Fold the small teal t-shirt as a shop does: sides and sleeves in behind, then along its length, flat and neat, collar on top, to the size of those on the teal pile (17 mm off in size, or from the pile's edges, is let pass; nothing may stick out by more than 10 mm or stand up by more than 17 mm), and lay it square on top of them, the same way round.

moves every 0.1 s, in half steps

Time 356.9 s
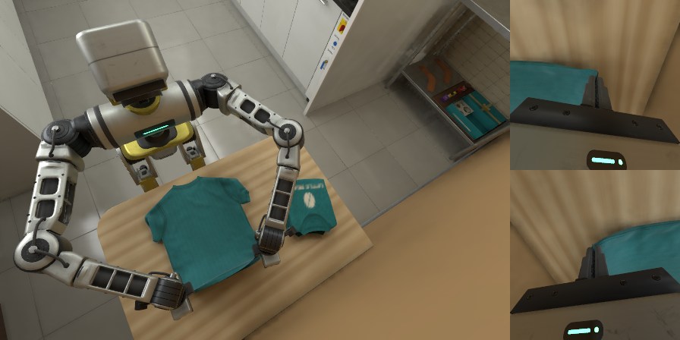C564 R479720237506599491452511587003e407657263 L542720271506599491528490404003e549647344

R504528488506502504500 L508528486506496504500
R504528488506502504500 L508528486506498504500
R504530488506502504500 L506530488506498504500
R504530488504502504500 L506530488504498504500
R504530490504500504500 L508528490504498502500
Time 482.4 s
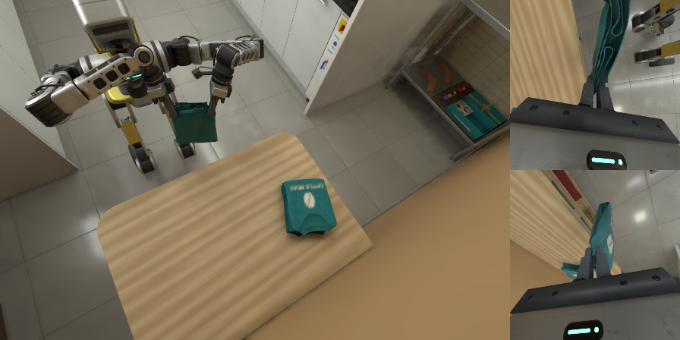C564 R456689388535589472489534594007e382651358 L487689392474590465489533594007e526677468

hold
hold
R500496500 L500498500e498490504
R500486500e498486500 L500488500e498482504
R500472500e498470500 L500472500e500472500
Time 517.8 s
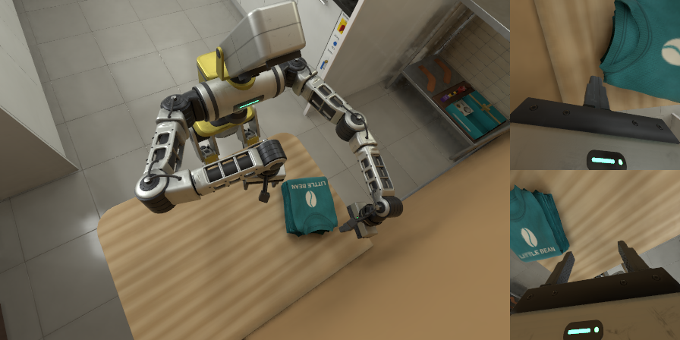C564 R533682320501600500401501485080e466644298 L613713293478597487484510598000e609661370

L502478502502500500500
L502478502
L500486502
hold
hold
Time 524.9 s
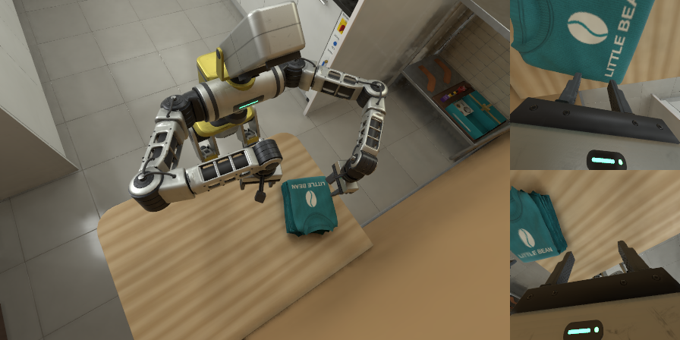C564 R530682320501600500401501485080e462643299 L606710332492600499485500599049e631656401

R480496497 L500508498
R478494497 L500516498
R476494497 L500522500
R476494497 L500528500
R476494497 L502530500
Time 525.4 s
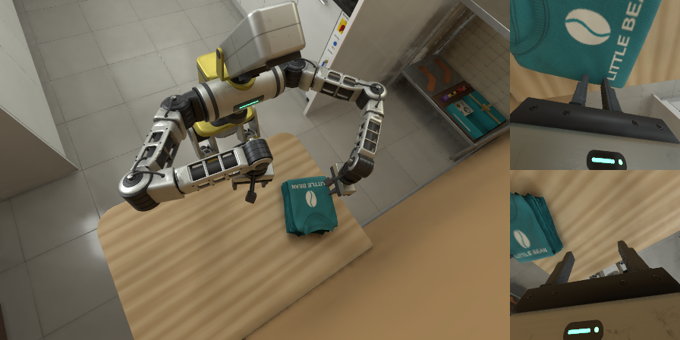C564 R524680319501600500401501485080e456644299 L606714332493600499485500599024e631658401

R474496497 L502528500
R474496495 L500522500
R476494495e476496507 L500516500
R478494497500500502500e476488509 L500510500
R478496497e476490509 L500510502
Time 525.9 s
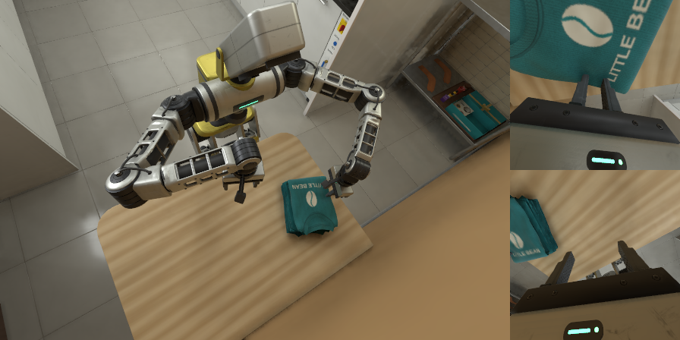C564 R517679318501600500401501485080e449643301 L606719331493600499485500599024e631660401

R480496495e474492509
R482496497
R484496496
R486496496
R488496496 L500508502
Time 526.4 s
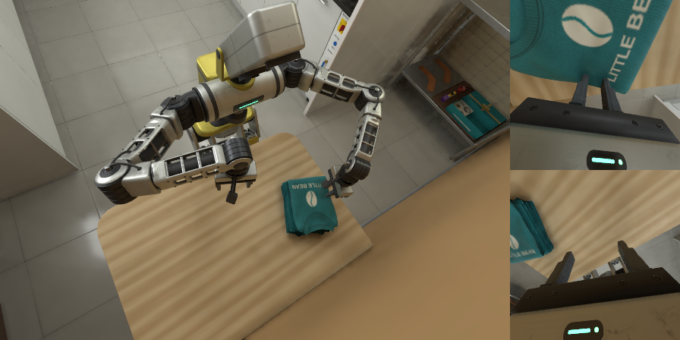C564 R512678317500600500401500485080e443642303 L606719331492600498485501599024e631660401

R492498498 L500500502
L500490502
L500476500
L500466500
L500466500
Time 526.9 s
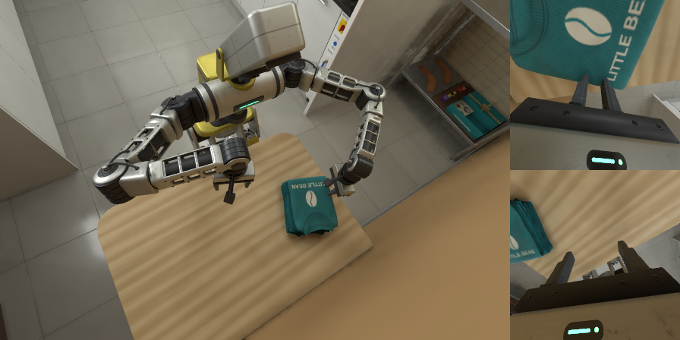C564 R511677317500600500401500485080e442643303 L606716332493600499485500599024e631659401

L498474502500500498490
L490484508500500498493
L480492517500500496497
L475496521502500496500
L473498523502500496497e500488504
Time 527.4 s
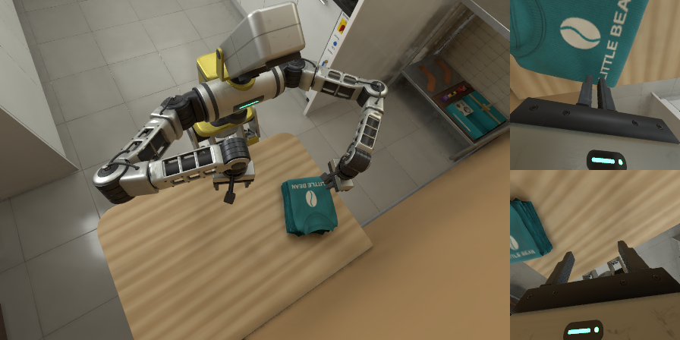C564 R511677317500600500401500485080e443643303 L602710335495600499485500599011e631656402

L469500523502500496500
L467502525500500496494
L467504527500500496500
L469506527502498496500
L480514517
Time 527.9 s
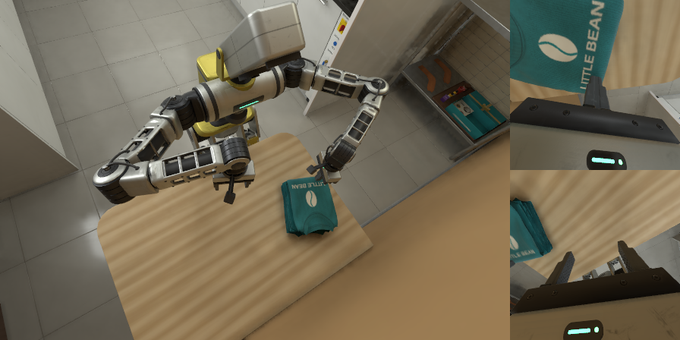C564 R511677317500600500401500485080e443643303 L593711342499600500484500599000e631655403

L492522504
L500528500
L500530500
L500528500
L500522500
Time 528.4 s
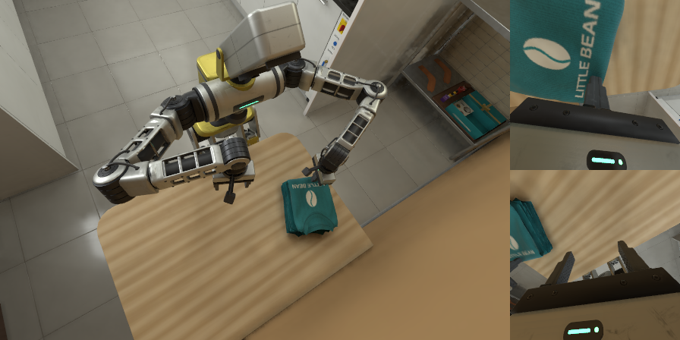C564 R511677317500600500401500485080e443643303 L592718342500600500484500599000e631658403

L500514500
L500510500
hold
hold
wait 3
L502506500
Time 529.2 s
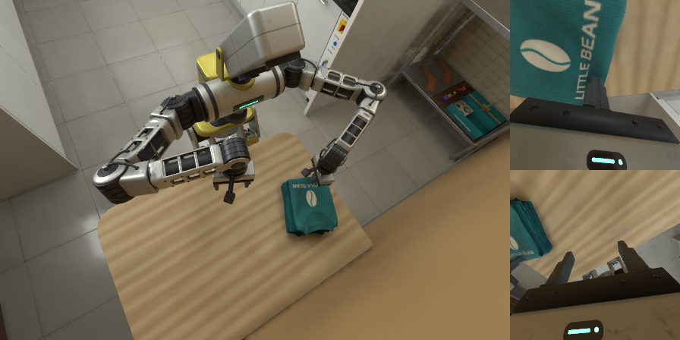C564 R510677317500600500401500485080e442643303 L592720342500600500484500599000e631659403

L502498500
L500488500
L500476500
L500466500
L500466502
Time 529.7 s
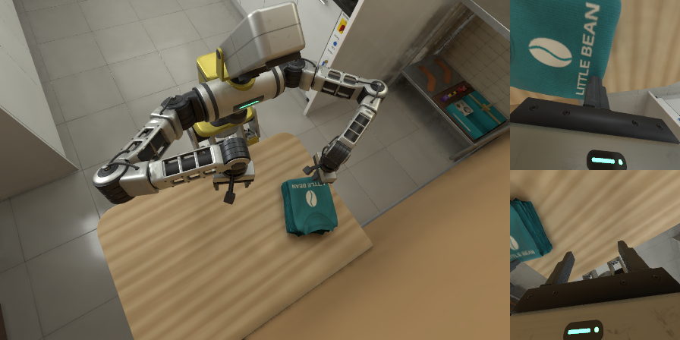C564 R511677317500600500401500485080e442643303 L592714342500600500484500599000e631657403

L500474500
L500486500
hold
hold
hold
L490498498498502498500
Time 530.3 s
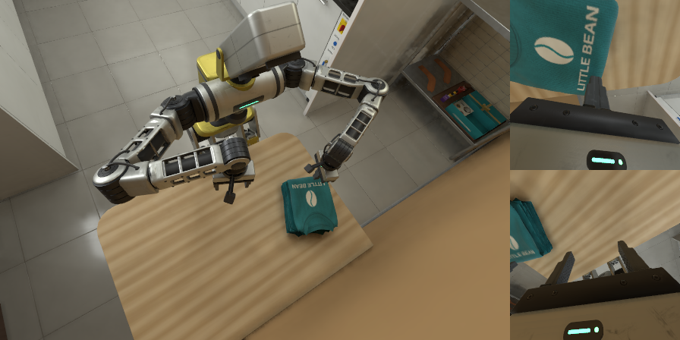C564 R511677317500600500401500485080e443643303 L592711343500600500484500599000e631655403

L478496497
L468496493e489488476
L460500493
L452504493
L450508491
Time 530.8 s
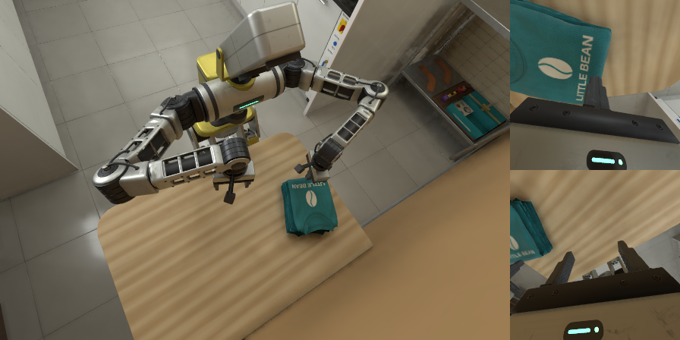C564 R511677317500600500401500485080e443643303 L583711341500600499485501599000e629653397

L468514493
L490522498
L500528502
L500530500
L500526500
